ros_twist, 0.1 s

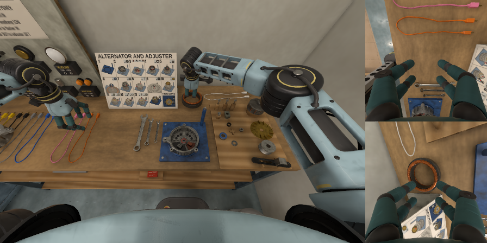R 647 -47 128, 35 -7 -93, -92 18 -36, 38, tips 19 -27 131, 19 27 131, -19 27 131, -19 -27 131. L 425 417 158, 0 0 -100, 100 1 0, 44, tips 19 30 131, 19 -30 131, -19 -30 131, -19 30 131. Base. Head 0 54. Camera 127 2 579, 58 0 -82, 0 -100 0

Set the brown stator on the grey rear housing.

right_twist: {linear: {x: -0.001, y: -0.001, z: -0.139}, angular: {x: 0.00, y: 0.00, z: 0.00}}
right_gripper: {position: 0.038}
right_thumb: {thumb_x: 0.000, thumb_y: 0.000, thumb_z: 0.000}
right_index: {index_x: 0.000, index_y: 0.000, index_z: 0.000}
right_middle: {middle_x: 0.000, middle_y: 0.000, middle_z: 0.000}
right_ring: {ring_x: 0.000, ring_y: 0.000, ring_z: 0.000}
left_twist: {linear: {x: 0.000, y: 0.000, z: 0.000}, angular: {x: 0.00, y: 0.00, z: 0.00}}
left_gripper: {position: 0.044}
left_thumb: {thumb_x: 0.000, thumb_y: 0.000, thumb_z: 0.000}
left_index: {index_x: 0.000, index_y: 0.000, index_z: 0.000}
left_middle: {middle_x: 0.000, middle_y: 0.000, middle_z: 0.000}
left_ring: {ring_x: 0.000, ring_y: 0.000, ring_z: 0.000}
cmd_vel: {linear: {x: 0.000, y: 0.000}, angular: {z: 0.00}}
head: {pan: 0.00, tilt: 0.00}
